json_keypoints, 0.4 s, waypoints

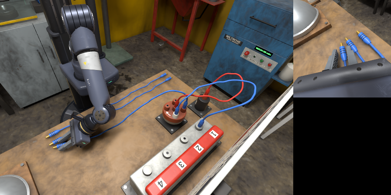R 466 -313 17, -28 -77 -58, -94 34 0, 26. Base. Camera 886 -295 661, -47 48 -74, 66 75 7
{"arm": {"points": [499.1, -221.1, 86.5, 487.1, -321.0, 17.2, 444.1, -305.5, 17.3]}, "base": [0.0, 0.0, 0.000]}

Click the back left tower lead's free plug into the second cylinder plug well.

{"arm": {"points": [499.0, -221.2, 86.4, 475.1, -316.7, 17.1, 455.9, -309.8, 17.2]}, "base": [-0.1, 0.0, 0.000]}
